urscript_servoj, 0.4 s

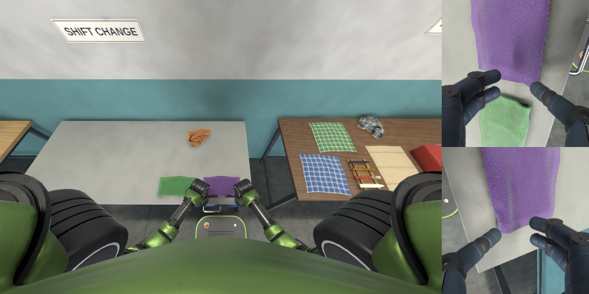R joints -29 -21 100 7 -92 29, 311 -109 875, 43 0 -90, 90 0 43, 34, tips 0 -26 145, 12 25 147, -12 25 147. L joints -31 -20 99 8 -92 30, 311 100 875, 43 0 -91, -91 1 -43, 35, tips 0 27 145, 12 -26 147, -12 -25 147. Torso joints 833. Base. Head 0 60. Camera 97 0 1822, 50 0 -87, 0 -100 0
servoj([-0.5111, -0.3665, 1.7395, 0.1262, -1.5983, 0.4996]) # right
rq_move(186) # right
set_thumb([0.000, -0.026, 0.145]) # right
set_index([0.012, 0.025, 0.147]) # right
set_middle([-0.012, 0.025, 0.147]) # right
servoj([-0.5422, -0.3546, 1.7333, 0.1313, -1.6023, 0.5253]) # left
rq_move(184) # left
set_thumb([0.000, 0.027, 0.145]) # left
set_index([0.012, -0.026, 0.147]) # left
set_middle([-0.012, -0.025, 0.147]) # left
set_torso([0.833])
set_base([0.000, 0.000, 0.0000])
set_head([-0.0007, 1.0471])

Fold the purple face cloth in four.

servoj([-0.4246, -0.2820, 1.7565, 0.1475, -1.7903, 0.4347]) # right
set_middle([-0.012, 0.026, 0.147]) # right
servoj([-0.4599, -0.2760, 1.7531, 0.1522, -1.7819, 0.4624]) # left
rq_move(185) # left
set_thumb([0.000, 0.026, 0.145]) # left
set_index([0.012, -0.025, 0.147]) # left
set_base([0.000, 0.000, -0.0001])
